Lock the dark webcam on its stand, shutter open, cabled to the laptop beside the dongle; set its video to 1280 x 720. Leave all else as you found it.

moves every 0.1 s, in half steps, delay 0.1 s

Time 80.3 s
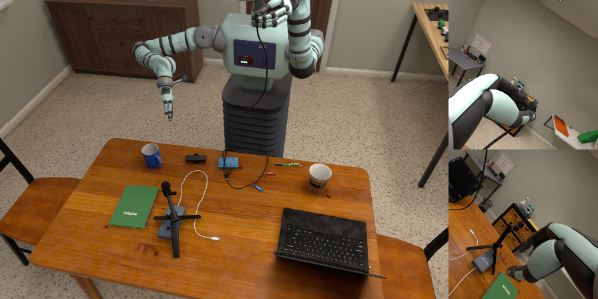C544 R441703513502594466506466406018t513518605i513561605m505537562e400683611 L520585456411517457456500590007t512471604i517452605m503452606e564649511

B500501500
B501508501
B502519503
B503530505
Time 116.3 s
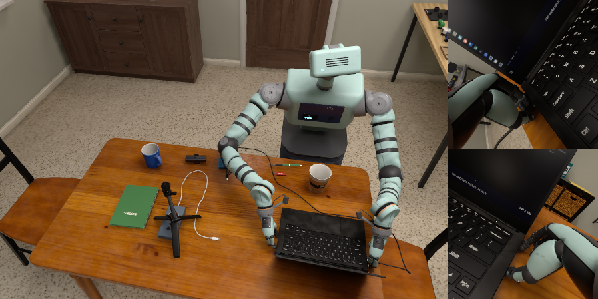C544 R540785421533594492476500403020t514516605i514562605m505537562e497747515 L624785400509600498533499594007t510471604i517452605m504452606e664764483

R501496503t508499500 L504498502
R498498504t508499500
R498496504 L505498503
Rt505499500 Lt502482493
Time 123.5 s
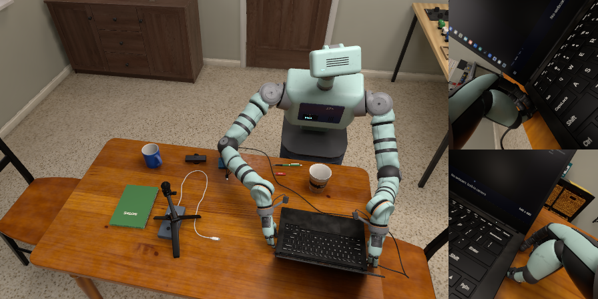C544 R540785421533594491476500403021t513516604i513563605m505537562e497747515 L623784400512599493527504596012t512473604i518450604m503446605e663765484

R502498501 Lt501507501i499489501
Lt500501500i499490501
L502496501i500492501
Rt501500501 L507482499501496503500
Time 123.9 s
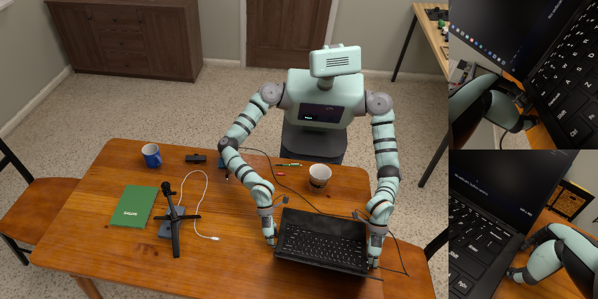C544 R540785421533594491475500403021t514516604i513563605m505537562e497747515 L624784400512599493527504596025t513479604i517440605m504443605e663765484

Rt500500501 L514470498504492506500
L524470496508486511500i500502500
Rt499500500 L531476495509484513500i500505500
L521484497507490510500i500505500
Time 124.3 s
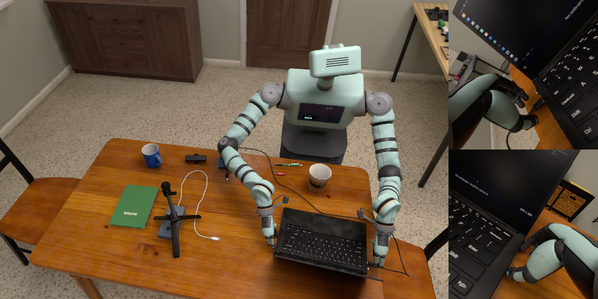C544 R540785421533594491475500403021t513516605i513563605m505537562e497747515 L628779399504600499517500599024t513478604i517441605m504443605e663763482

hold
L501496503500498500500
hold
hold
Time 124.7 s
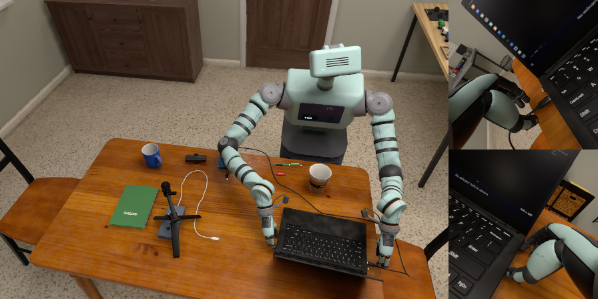C544 R540785421533594492475500403021t513516605i513563605m505537562e497747515 L629779399504600500516500599023t513478604i517443605m504443605e663763482

Ri499500500
Rt499500500 Lt499503501i500496501m500503498
Lt499513502i499485502m500514488
Lt500524501i497475500m501520474
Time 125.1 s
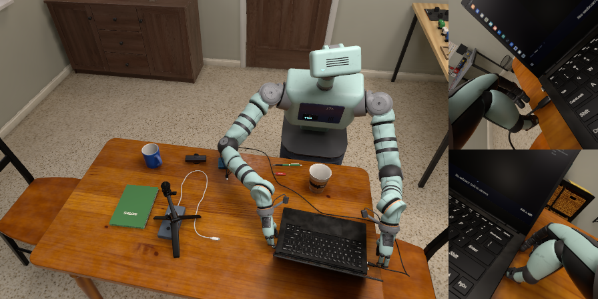C544 R540785421533594492475500403021t513516605i512563605m505537562e497747515 L629779399504600500516500599027t512483605i517437607m504448601e663763482

Ri501500500 Lt500527498i496474497m502516464
Lt501520497m501506471
hold
Lm500499494
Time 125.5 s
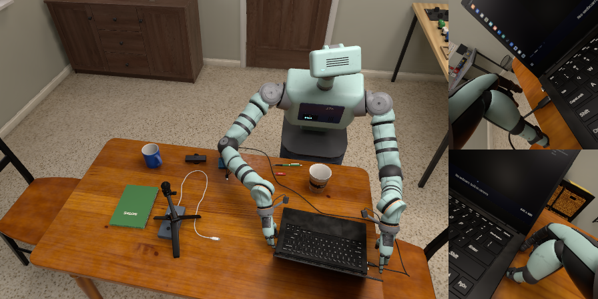C544 R540785421533594492475500403021t513516605i513563605m505537562e497747515 L629779399504600500516500599059t513509604i513412604m505463564e663763482

Lm500500498
hold
Lt500496501i500504501
Rt499501499 Lt500492500i500509499
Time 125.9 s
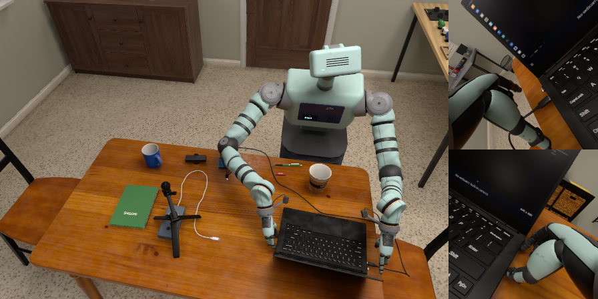C544 R540785421533594492475500403021t513516605i513563605m505537562e497747515 L629779399504600500516500599057t513508604i513414605m505463562e663763482

Lt500489496i500514492
Lt499487489i499514486
Rt499500500 Lt500488487i500510488
Ri499499500 Lt500489490i501510494
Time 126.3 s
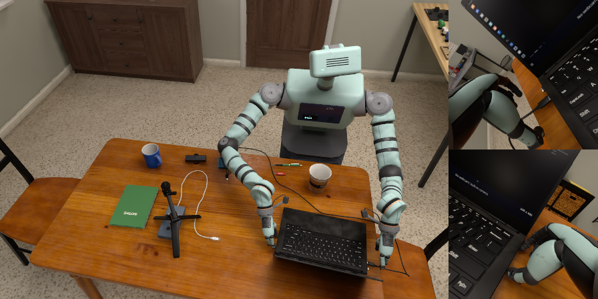C544 R540785421533594491475500403021t512516604i513563605m505537562e497747515 L629779399504600500516500599032t513492594i513432592m505463562e663763482

Rt500499501 Lt500489495i501510499
Lt501490498i501511500
Lt501490499i500505500
Ri501500500 Lt501495500i500501500
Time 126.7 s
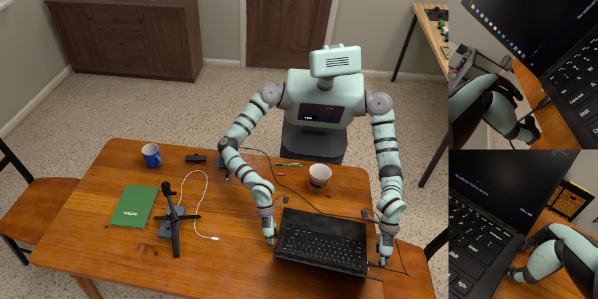C544 R540785421533594492475500403020t512516605i512562605m505537562e497747515 L629779399504600500516500599014t514480590i514442591m505463562e663763482

Rt501499500 Lt500500499i501503499m500500499
Lt499505500i500502500m501500500
Lt500499500i500502500m500500501
Lm500500501
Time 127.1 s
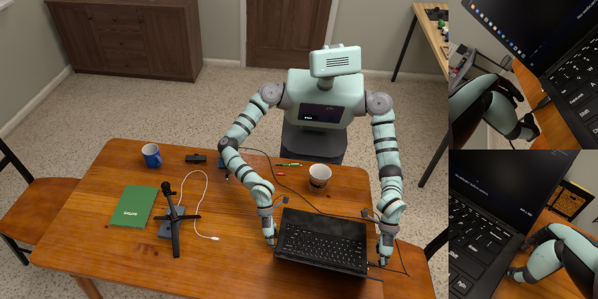C544 R540785421533594492475500403021t513516604i513563605m505537562e497747515 L629779399504600500516500599015t514481590i514444591m506463562e663763482

Rt500498500 Lt501496500
Lt501497499i501505499m500500499
Ri499501500 Lt501491497i502510496m500500497
Lt500499500i500501500m500500499
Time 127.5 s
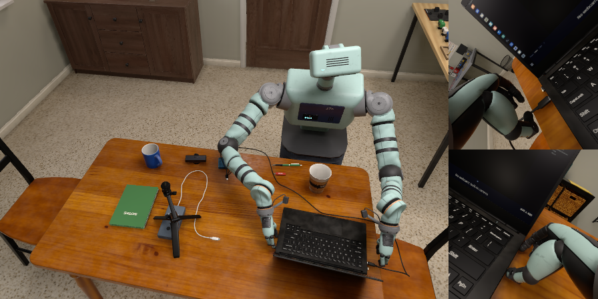C544 R540785421533594492475500403022t513515604i513563605m505537562e497747515 L629779399504600500516500599007t515476589i515449590m505463561e663763482

Li499496501m500500501
Li499494502
hold
L502498501
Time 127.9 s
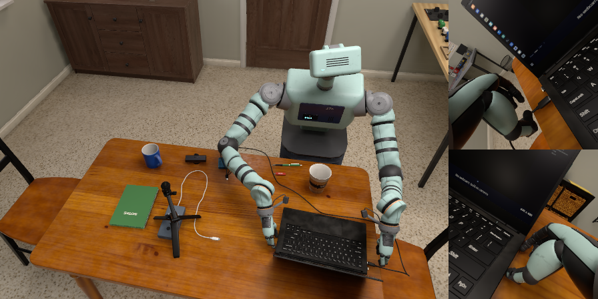C544 R540785421533594492475500403022t513515604i512563605m505537562e497747515 L629779399504600500516500599010t514476590i515445591m505463562e663763482

Rt500500501i501500500 L500508496499502502500
L498520490500506504500
L499528488500508504500
L501528489500508504500
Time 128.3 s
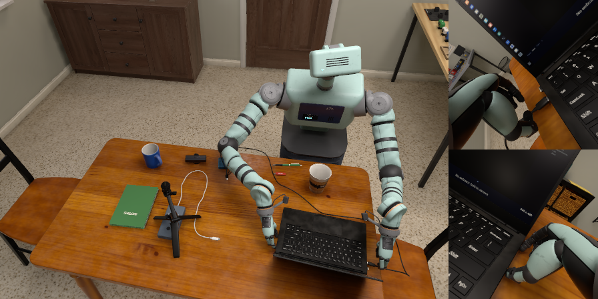C544 R540785421533594492475500403022t513515605i513563605m505537562e497747515 L628783396501600500520500598010t514477590i515444591m505463562e664762482

Rt500500499i500499500 L501526494
L500522500
L501512503
hold
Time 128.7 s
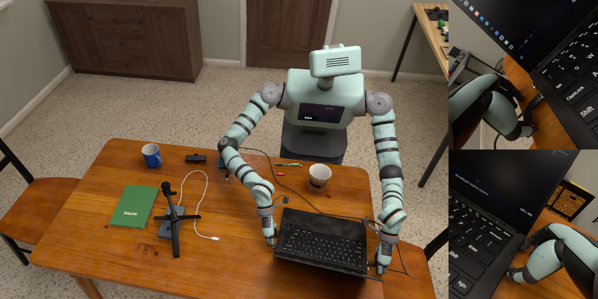C544 R540785421533594492475500403022t513515604i513563605m505537562e497747515 L628789395500600500521500598010t514477590i515444591m505463562e664763483

hold
hold
Rt499501500 L498498504
Ri499499500
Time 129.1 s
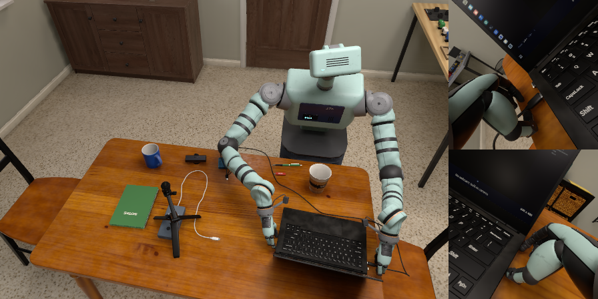C544 R540785421533594491475500403022t513515604i513563605m505537562e497747515 L628789395500600500521500598010t514477590i515444591m505463562e664763483

L501500503
L501500503
Rt500501500i501500500
L499500502
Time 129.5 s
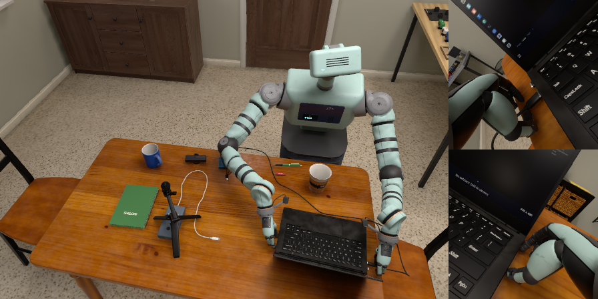C544 R540785421533594492475500403021t512516604i513563605m505537562e497747515 L628789395500600500521500598010t514477590i515445591m505463562e664763483

hold
L501502503
Li499499501
L501496503t500501501
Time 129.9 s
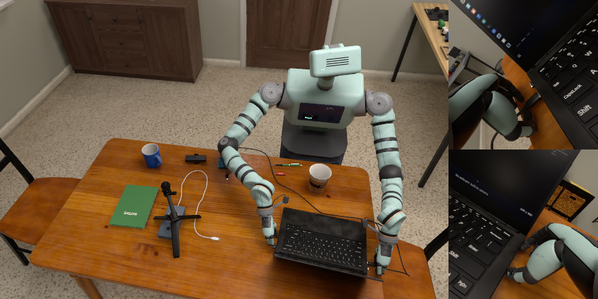C544 R540785421533594491475500403021t513516604i513563605m505537562e497747515 L628789395500600500522500598010t514476590i515445591m505463562e664763483

hold
Li499499501
Ri499500500
hold
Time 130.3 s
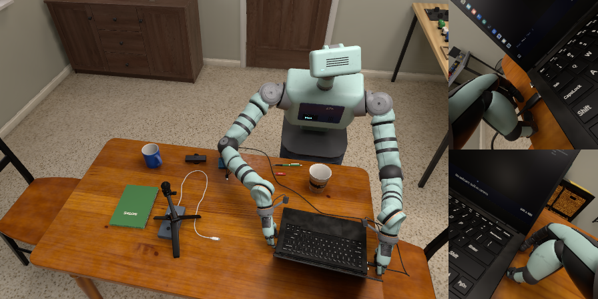C544 R540785421533594492475500403021t513516604i513563605m505537562e497747515 L628789396500600500521500598011t514477591i514444591m505463562e664763483

hold
Lt500497500i500502501
Rt500500501 Lt500495500i500505501
L501500503
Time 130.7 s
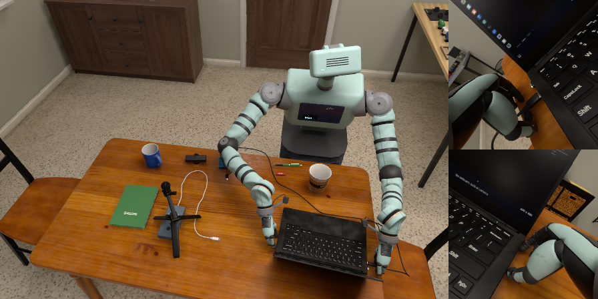C544 R540785421533594491475500403021t513516604i512563605m505537562e497747515 L628789395500600500521500598008t514475591i515446592m505463562e664763483

Ri501500500 Li500505500
Rt500499500 Li500505500
L501498503t500499500i500505500
Lt500498500i500505500
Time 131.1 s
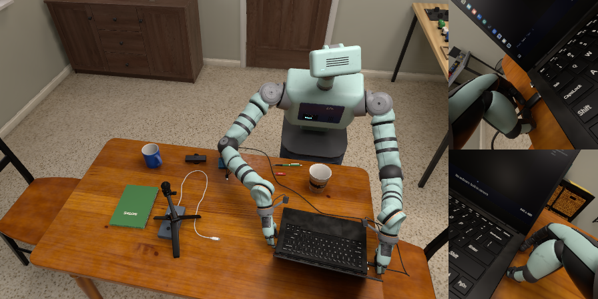C544 R540785421533594492475500403021t513516605i513563605m505537562e497747515 L628789396500600500521500598001t514472591i515453592m505463562e664763483

Lt500497500i500505500
Lt500500499i500501500
Rt500499499 L501500503t501498498i501502498m500500499
Ri499500500 Lt501493497i501506497m500500497
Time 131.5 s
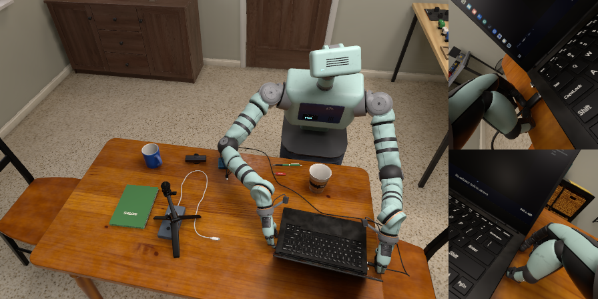C544 R540785421533594492475500403021t513516605i513563605m505537562e497747515 L628789396500600500521500598000t514471590i516455591m505463562e664764483

Lt501491496i501507496
Rt500499500 Lm500500497
Li501507497m500500497
Rt500500501
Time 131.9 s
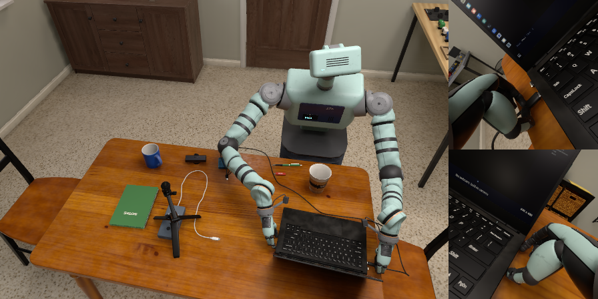C544 R540785421533594491475500403022t513515604i512563605m505537562e497747515 L628789396500600500521500598000t514469590i516456591m505463558e664764483

Lm500500497
Rt500501500 L499498502
hold
Lm500500498
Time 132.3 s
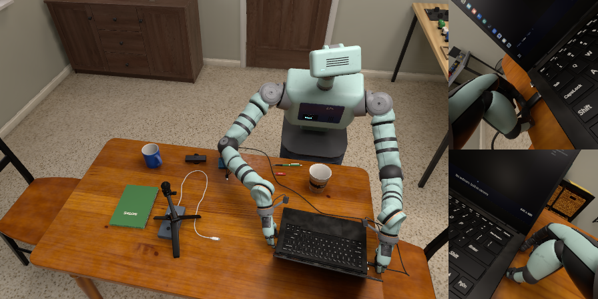C544 R540785421533594492475500403021t513516604i512563605m505537562e497747515 L628789395500600500521500598000t514469590i516456591m506463555e664763483

Lt502491496i502508495m500500498
L498496504t502490495i502510494
R502498501 L498494504500498500500t502489495m500499498
R504496502 L497490505500496500500
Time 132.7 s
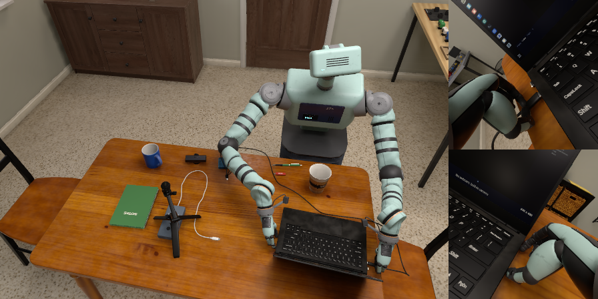C544 R540785421533594492475500403022t513515604i512563605m505537562e497747515 L628789396500600500521500598000t514469590i516456592m506463553e664764483

L497488507
R504498502i501500500 L494490508500496500500
L492490507
hold
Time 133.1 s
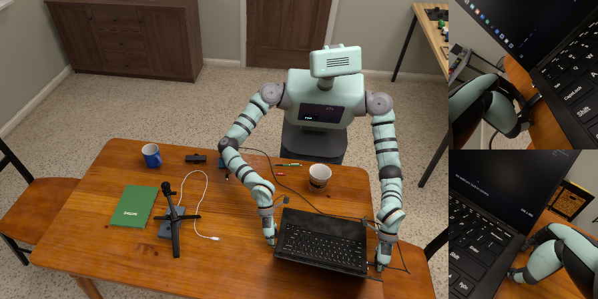C544 R540785421533594492475500403021t512516604i512563605m505537562e497747514 L628788396500600500518500598000t514469590i516456592m506462552e664764483

hold
Rt501501500
Ri502500500
hold
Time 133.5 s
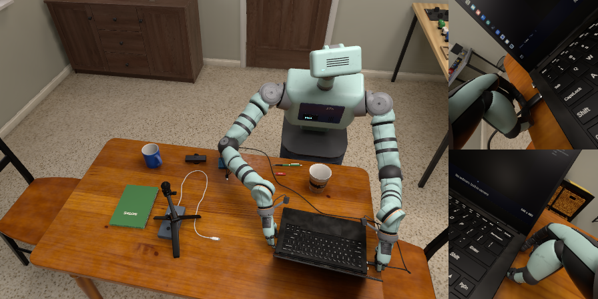C544 R540785421533594492475500403021t512516604i512563605m505537562e497747514 L628788396500600500518500598000t514469590i516456592m506462552e664764483

Ri502499500
hold
R506496501 L491494505
Rt501501501
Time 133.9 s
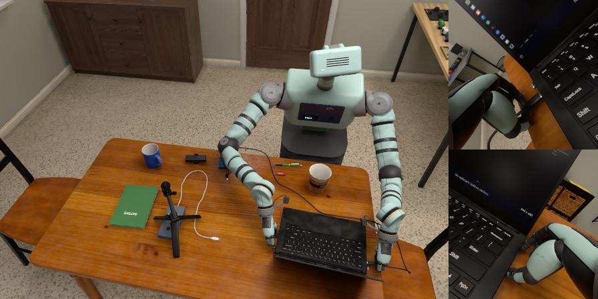C544 R540785421533594492475500403021t512516604i512563605m505537562e497747514 L628788396501600500518499598000t514468590i516456592m506462552e664764483

R508496502 L489494506
hold
R509498500t502501500 L487496505
R511498501 L486496507
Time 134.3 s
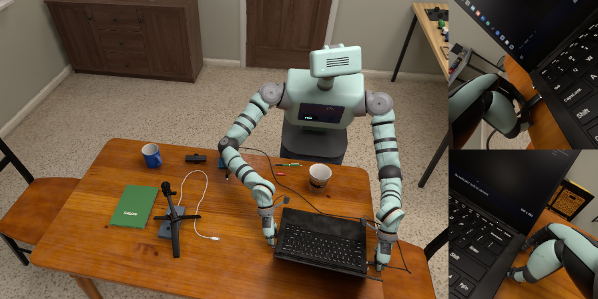C544 R540785421532594492475500403021t512516605i512563605m505537562e497746514 L628788396501600500518499598000t513468590i516456592m506462552e663764483

L486496507
R511498501i503499501 L486496507t503489494i502512492
Rt504500500i503498501
hold
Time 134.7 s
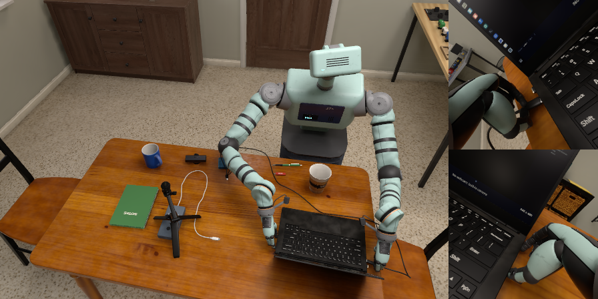C544 R540785421532594492475500403021t511516605i512563606m505537562e497746514 L627788397501600500518499598000t511468590i516456592m506462552e663764483

Rt505500500
R513498501i503498500
hold
Rt506500500
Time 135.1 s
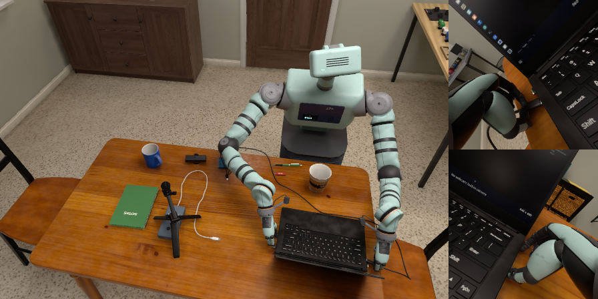C544 R540785421532594491475500403021t511516604i513563606m505537562e497747514 L627788397501600500518499598000t511468590i516456592m506462552e663764483

hold
R508498502499496497500 L496494505
R505498503499492497500t506500500i502498499 L498494504
R503498504t506500500i502498499 L503496504498498499500
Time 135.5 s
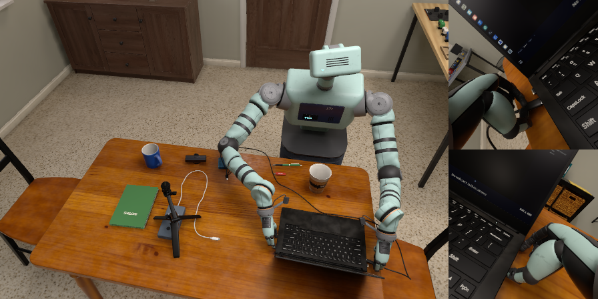C544 R540785421533594492477500403021t513516604i513563606m505537562e497747514 L627788397500600500518500598000t511468590i516456592m506462552e663764483

R500496504 L505496503498496499500
R500496504 L506496505500492500500
L507496508500490500500
R501496503t501500500i498501500 L507496510500488500500
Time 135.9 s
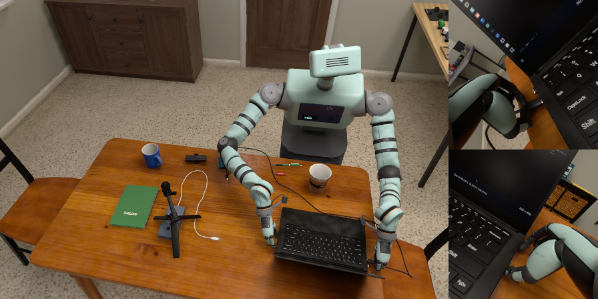C544 R540785421533594492478500402020t516516604i515561605m505537562e496747515 L628788398500600500513500599000t512468590i517457592m506462552e663765484

L505496509500488500500
Rt499500500 L504498511500490500500
L504496511500490500500
Rt499500500
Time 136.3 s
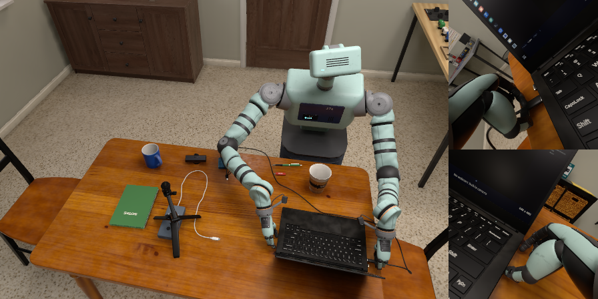C544 R540785421534594492478500402021t515516604i513562605m505537562e496747515 L629788399500600500504500600000t513468590i517457592m506462552e663767485

Rt498500500 L500496504500498500500
L498496504
R504498502t498500500 L496496503
R505498503 L494496504
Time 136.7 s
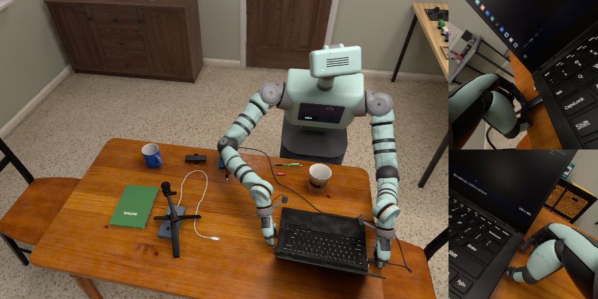C544 R540785421533594492478500402021t513516604i513562605m505537562e497747515 L629788399500600500503500600000t512468590i517457592m506462552e662767485

R504496502
L496496505
Ri500500501
Ri500501501
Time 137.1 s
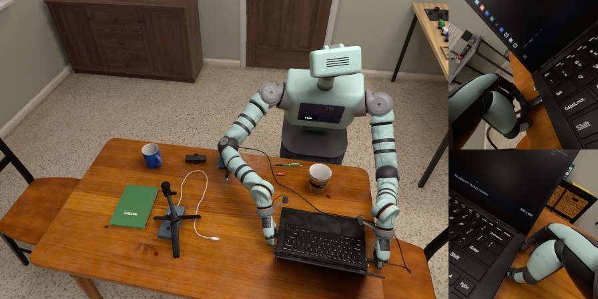C544 R540785421533594492478500402021t512516604i512562605m505537562e497747515 L628788399500600500503500600000t512468590i517456592m506462552e662767485

hold
hold
R504498502 L494496504
R506498501
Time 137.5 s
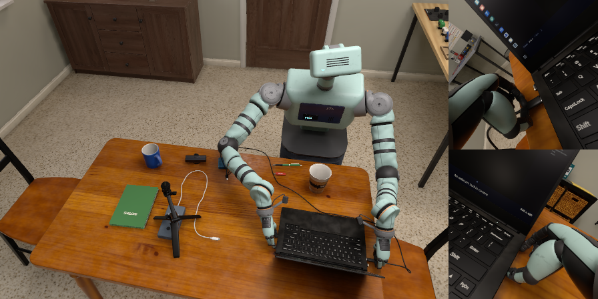C544 R540785421533594492478500402021t512516604i512563606m505537562e497747515 L628788399500600500503500600000t512468590i517456592m506462552e662767485

Rt502499501 L493496506
R508498502 L490498507
Ri502501500
R510498502 L489496506
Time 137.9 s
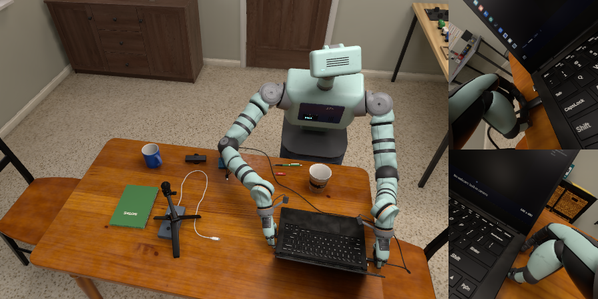C544 R540785421533594492478500403021t511516605i512563605m505537562e497746514 L628788400501600500503500600000t512468590i516456592m506462552e662767485

Rt504499500i502500500
hold
Rt505498500
hold
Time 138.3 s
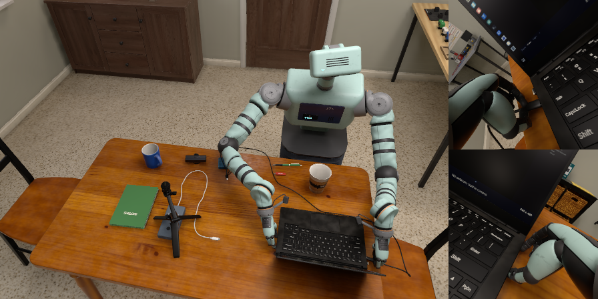C544 R541785421533594492478500403021t510516604i512563605m505537562e497746514 L627788400500600500503500600000t511468590i517456592m506462552e662767485

Rt506498500i502499500
hold
R508498502t507498500
R506498501 L496496505
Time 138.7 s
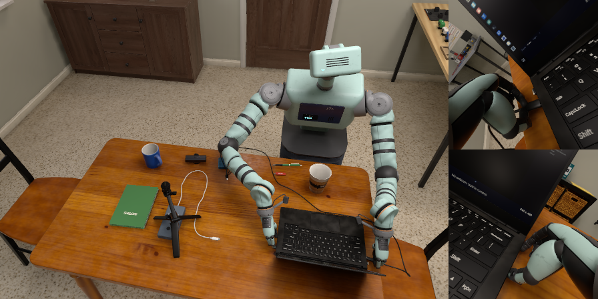C544 R540785421533594492478500403021t511516604i512563605m505537562e497747514 L627788400500600500503500600000t511468590i517456592m506462552e662767485

R503498504t507498501 L498496504
R502498505t507499501i502500501 L502496505
R500498504t507499501 L505496504
R498498504 L505496503
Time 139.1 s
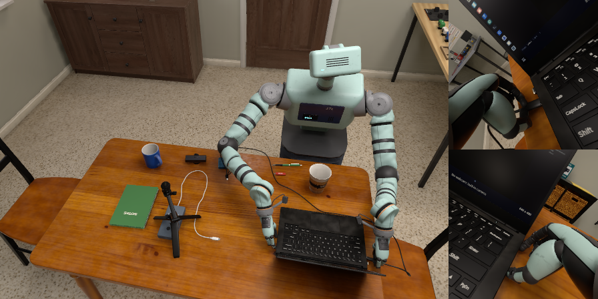C544 R540785421533594492478500402021t514516605i514563606m505537562e497747515 L628788400500600500503500600000t511468590i517457592m506462552e662767486

R496498503 L508496502
R494496504i499500499 L508496502
R494496504t501499500 L508496502
Rt496500499i498500499
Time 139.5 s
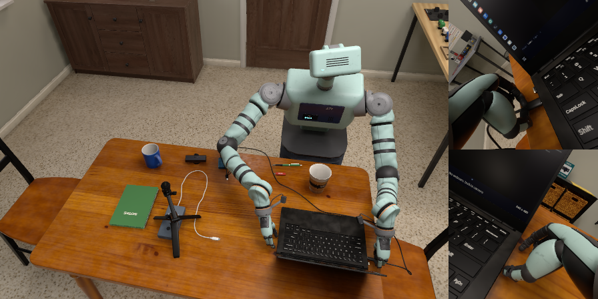C544 R538785422534594492478500402022t518515605i514563605m505537562e496747516 L629788400500600500503500600000t512468590i517457592m506462552e663767486

Rt495501500i499500500
R501496503
Rt498501500
Rt498500500
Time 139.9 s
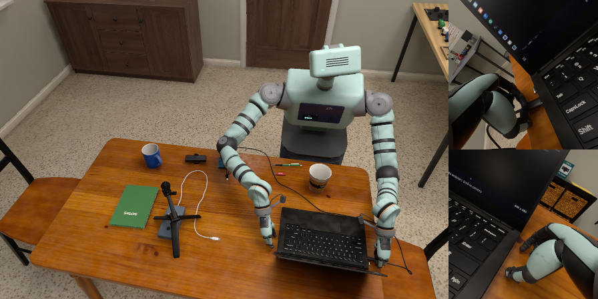C544 R538785422534594492478500402021t514516605i513563605m505537562e496747516 L629788400500600500503500600000t512468590i517457592m506462552e663767486

hold
hold
Rt498500499 Lt504490495i501509494m500500501
L501498503t503498498i500500497m500501504
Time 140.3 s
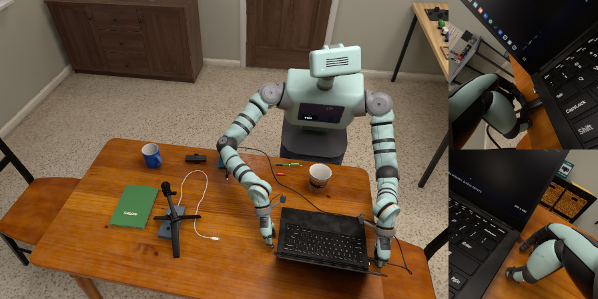C544 R538785422534594492478500402021t513516605i513563605m505537562e496746516 L629788400500600500503500600000t512468590i517457592m506462552e663767486

Lt503506501i499490500m500500505
Lt502510500i498487500m500502507
Rt499500500 Lt502511501i497488501m500501506
R499494502 Lt502509500i499494500m500500505
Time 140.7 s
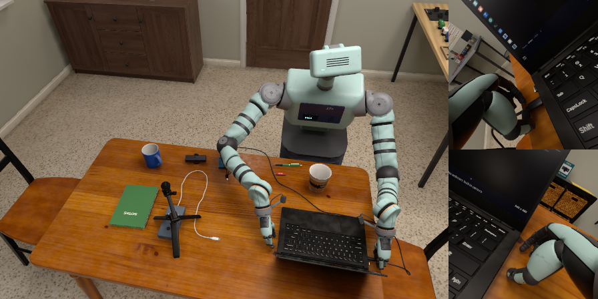C544 R539785422533594492478500402021t512516604i513563605m505537562e496747516 L630788400500600500503500600009t513476590i515445592m506464560e663768486

R496474503 Lt502506500
R495452506t501500501 L499492502
R497442516 L498472504t503502500
R497442525 L499452506t503500500
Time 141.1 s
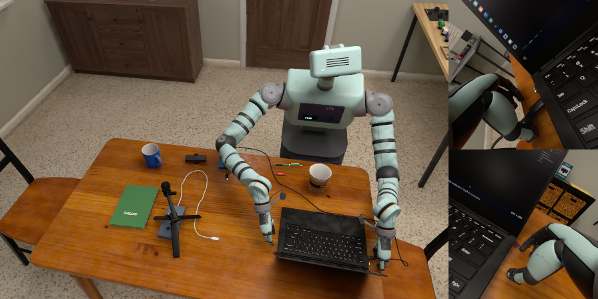C544 R538776424533594492478499402021t512516605i513563605m505537562e493743516 L629784400500600500504500600016t515482590i515443592m506463563e663767485

R499444530 L502442514t501498500
R499450530 L507438523t499497500
R500468520 L509442528t499497500
L507452528t499498500
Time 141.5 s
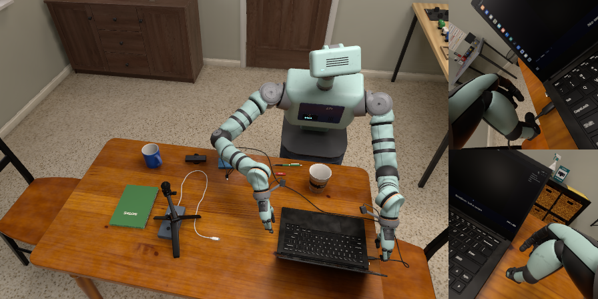C544 R537768428533594492478499402021t512516605i513563605m505537562e489738518 L630773404500600500504500600014t515479590i515443592m506463563e661766485

L505470518
hold
hold
hold
